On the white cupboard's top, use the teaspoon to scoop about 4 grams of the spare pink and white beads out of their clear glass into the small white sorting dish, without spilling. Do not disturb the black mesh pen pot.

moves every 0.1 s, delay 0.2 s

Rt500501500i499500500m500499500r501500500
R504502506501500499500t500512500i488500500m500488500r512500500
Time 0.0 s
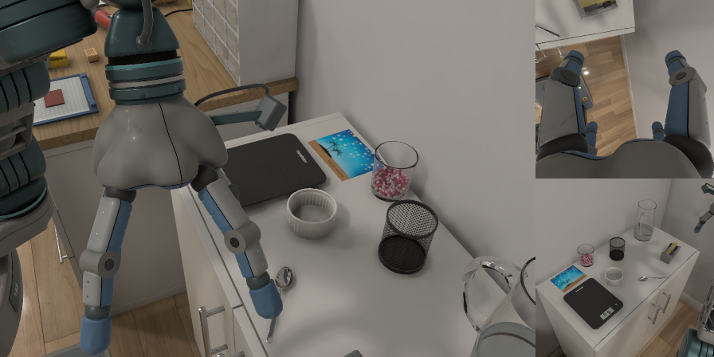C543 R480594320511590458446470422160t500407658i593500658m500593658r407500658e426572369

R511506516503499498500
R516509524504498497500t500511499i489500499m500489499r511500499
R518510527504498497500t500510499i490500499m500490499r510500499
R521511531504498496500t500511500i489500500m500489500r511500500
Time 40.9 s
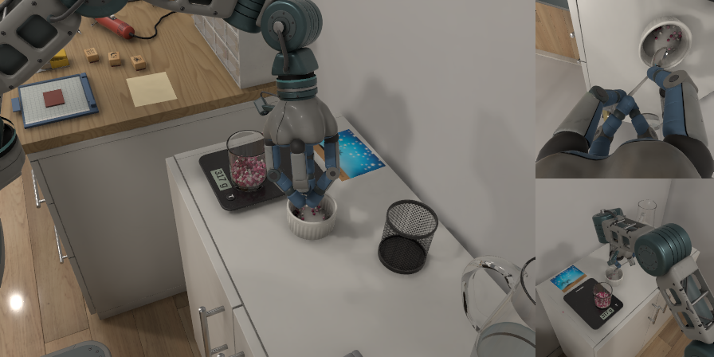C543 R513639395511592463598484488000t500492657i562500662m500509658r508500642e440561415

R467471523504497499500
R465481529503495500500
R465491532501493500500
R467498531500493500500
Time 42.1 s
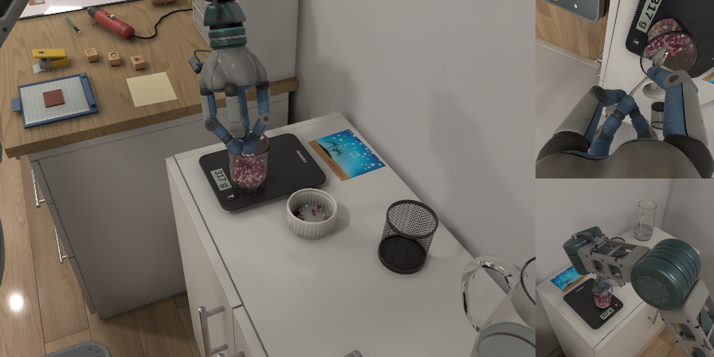C543 R489639419512587453599488503000t500492657i562500662m500509658r508500642e423558431

R502512509
R502511508
R501509507504500499500
R501507504508500498500
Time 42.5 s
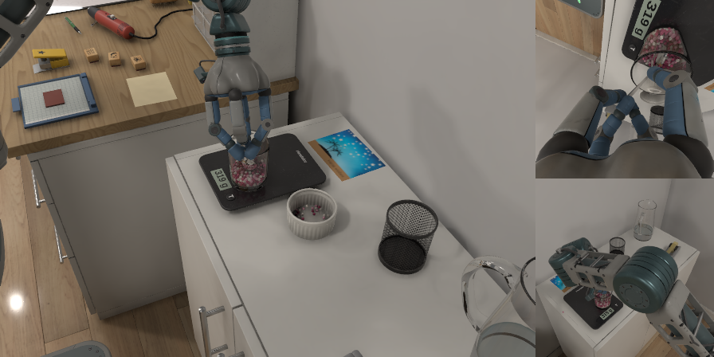C543 R490645424511585449599489503000t500492657i562500662m500509658r508500642e426563436

R500503499512500498500e485490484
R499500495514499497500
R498498492515499497500
R498497491516500497500
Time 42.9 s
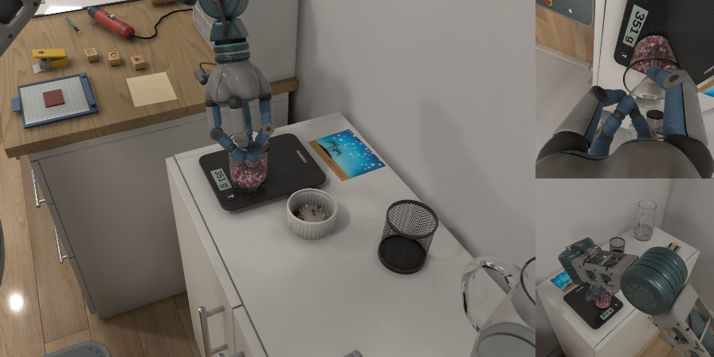C543 R490646424515592464599485502000t500492657i562500662m500509658r508500642e421559430

R499498490516500497500
R498498490517500497500
R498499490517500497500
R499500490518500497500t500501499m500499499r498500503
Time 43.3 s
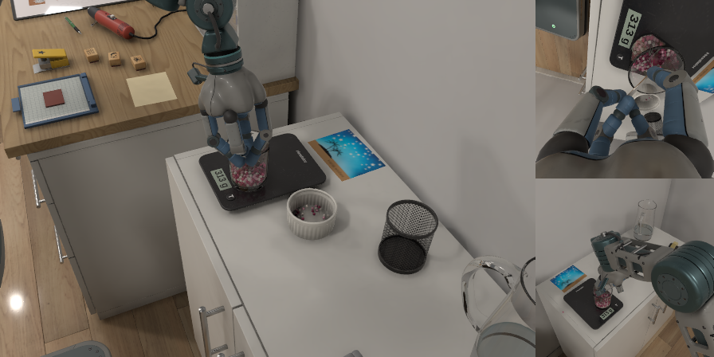C543 R489646420518597482598481498000t500491657i562500662m500509658r508500642e414552419

R499502490519500497500t500502499r496500504
R498503490520500497500t500503498
R498505490520499497500t500504497r494500504
R498506491520499497500t500505496m500497498
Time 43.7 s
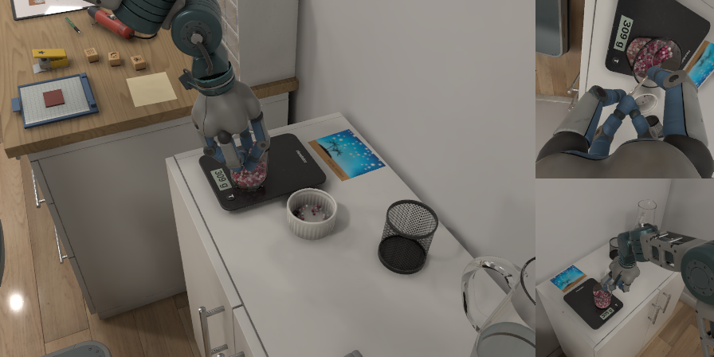C543 R489646417523597508597478492000t500491657i562500662m500510658r509500642e411548408

R499506491520500497500t500506496m500496497
R499506492520500497500
R499505493519500497500
R499504494518500497500
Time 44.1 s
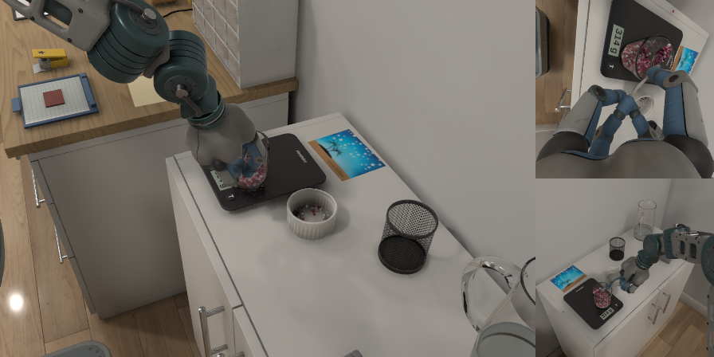C543 R488649414528589537596476485000t500491656i562500662m500510657r508500642e414548397

R500503495514499497500
R500501496510499498500
R500501498506500499500
hold
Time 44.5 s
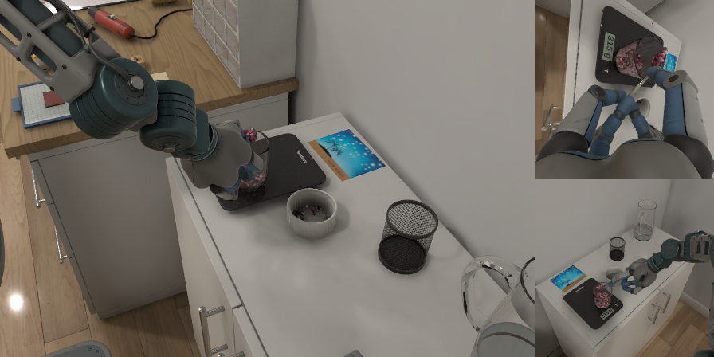C543 R488649413530580552595476481000t500491656i562500662m500510657r508500642e418551388

hold
hold
hold
hold
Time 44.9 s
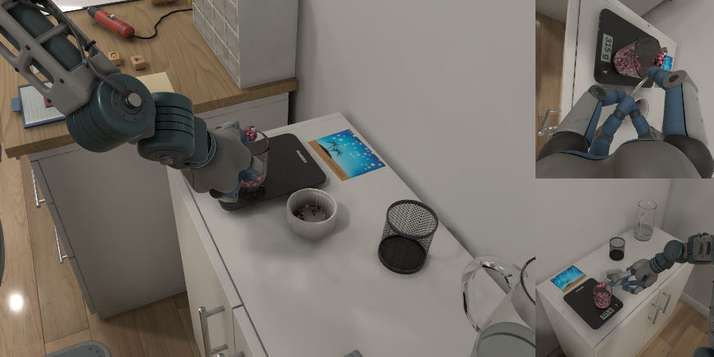C543 R488649413531579553595476481000t500491656i562500662m500510657r508500642e419551387

hold
hold
hold
hold
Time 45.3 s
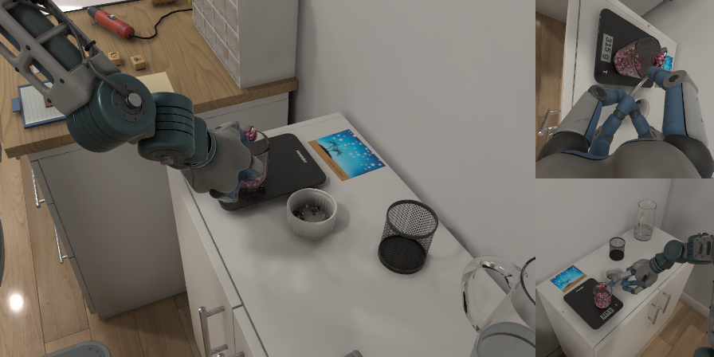C543 R488649413531579553595476481000t500491656i562500662m500510657r508500642e419551387

hold
hold
R500498500498500500500
R500497499495500501500
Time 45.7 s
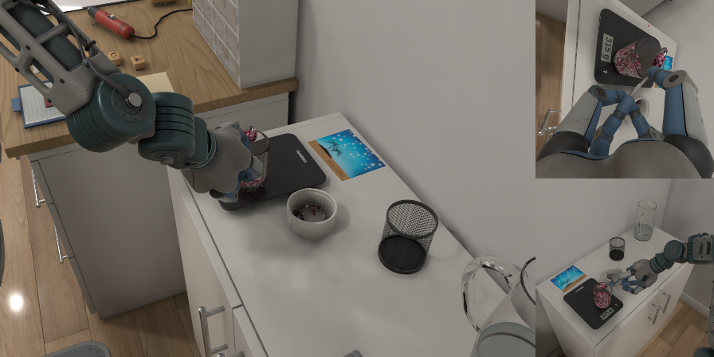C543 R488650413531579553595476481000t500491656i562500662m500510657r508500642e419551387

R499496499492500501500
R500496498490500502500
R500495498488500502500
R500494498486500503500
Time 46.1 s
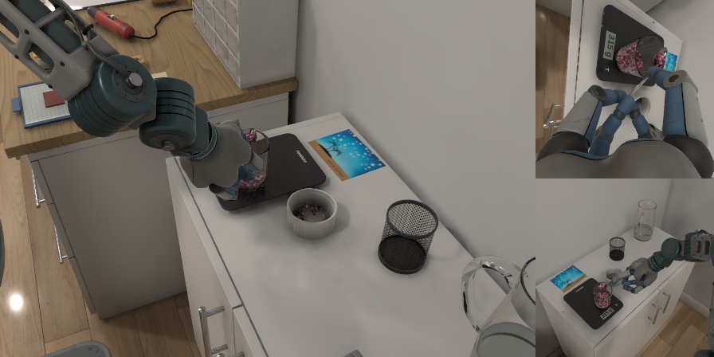C543 R488648412529586543596476484000t500491656i562500662m500510657r508500642e416549391

R499493499487500503500
R500493501488500502500
R501493501488500502500
R501492502488500502500
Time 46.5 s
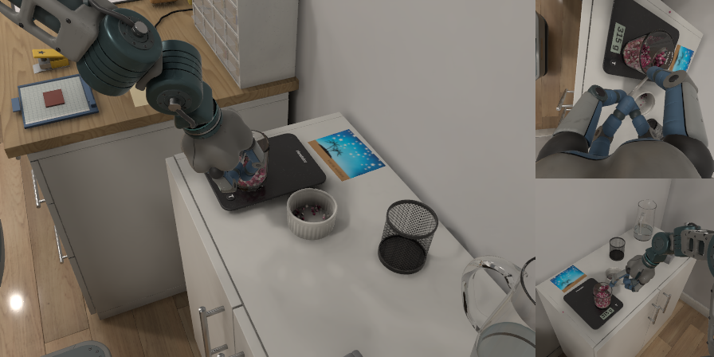C543 R488646411526593527597477488000t500491656i562500662m500510657r508500642e412547398

R500493503489500502500
R500493503489500502500
R500493503490500502500
R501493503490500501500
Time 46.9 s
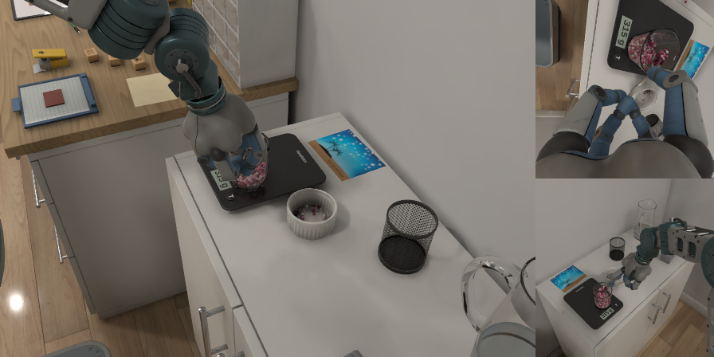C543 R488643412523597512597478492000t500491656i562500662m500510657r508500642e409546404

R501494501492500501500
R500496501494500501500
hold
hold
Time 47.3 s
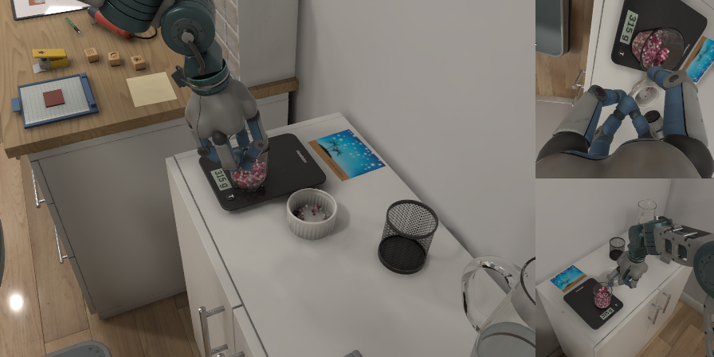C543 R488641412522598502598479494000t500491656i562500662m500510657r508500642e409546408

hold
R500500500
hold
hold
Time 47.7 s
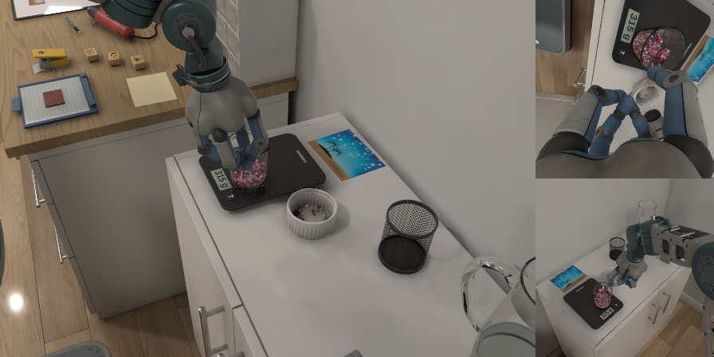C543 R488641412521598502598479494000t500491656i562500662m500510657r508500642e409546408

R500498501497500501500
R500497502495500501500
R501497503494500501500
R501497502494500501500
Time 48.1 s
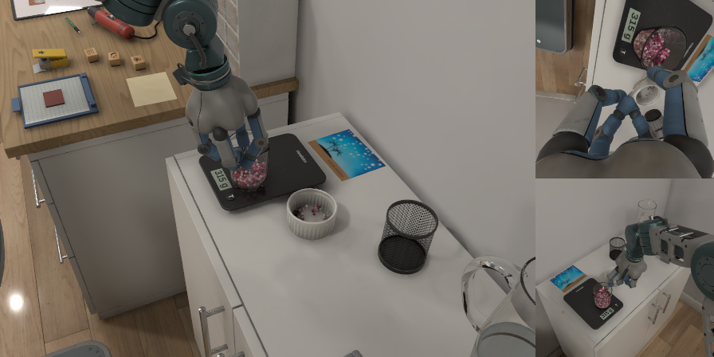C543 R488640413521598497598479495000t500491656i562500662m500510657r508500642e409546409

hold
R500499501
hold
hold
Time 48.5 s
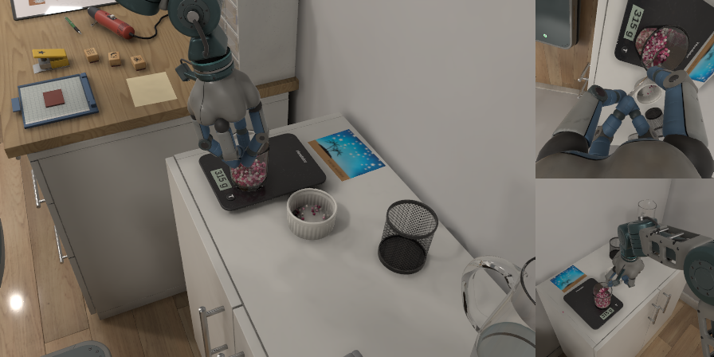C543 R488639413520598493598480496000t500491656i562500662m500510657r508500642e409547411

hold
R500499500498500500500
R500497501496500501500
R500497503495500501500
R501498503496500501500
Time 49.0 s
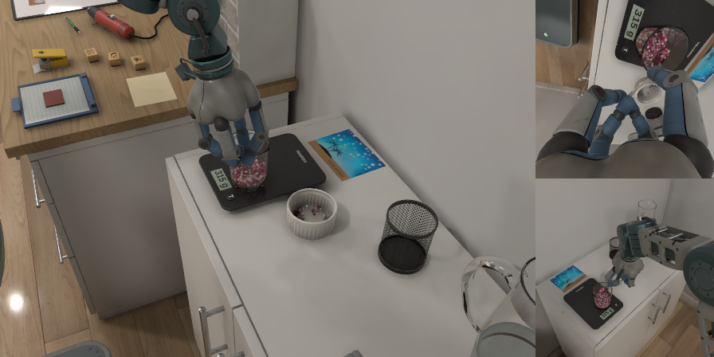C543 R488639413519598489598481497000t500491656i562500662m500510657r508500642e410547412

R501499501497500500500
R500499500
hold
hold
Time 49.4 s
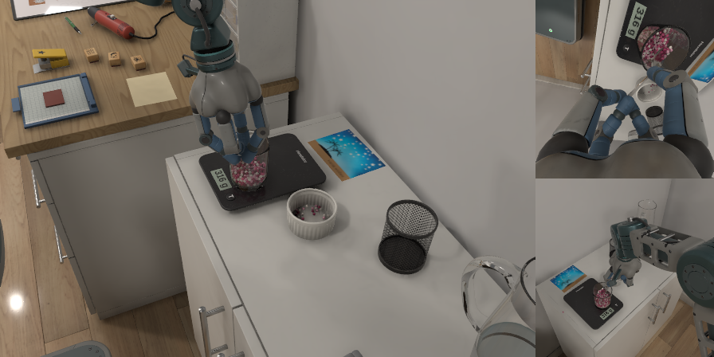C543 R488638414519597486598481498000t500491656i562500662m500510657r508500642e410547414

hold
hold
hold
hold
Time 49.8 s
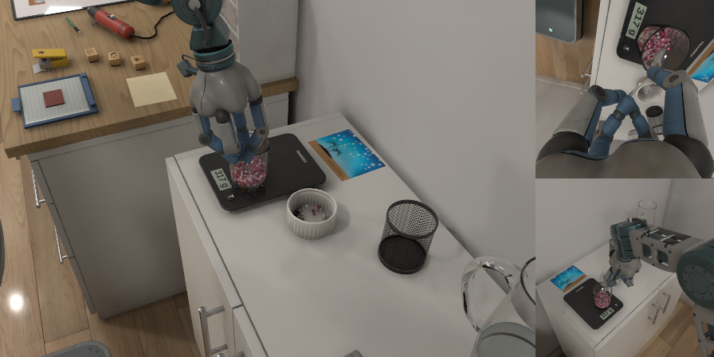C543 R488638414519597486598481498000t500491656i562500662m500510657r508500642e410547414

hold
hold
hold
R501499502497500501500e502506506
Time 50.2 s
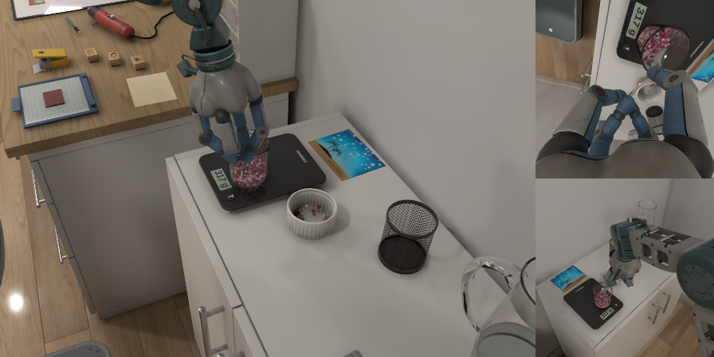C543 R488638414519597486598481498000t500491656i562500662m500510657r508500642e410547414

R501498504492500502500
R502497508487500502500
R503496510483500503500
R503499512482500503500
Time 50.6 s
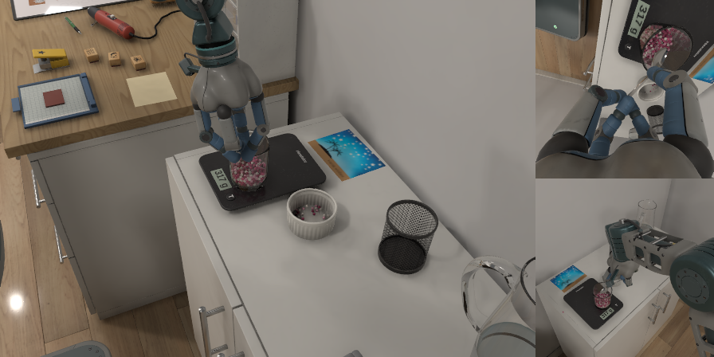C543 R488637416516595474599483500000t500491656i562500662m500510657r508500642e412550419

R502504513482500503500
R501510512485500502500
R501514510489500502500
R502515509493500501500
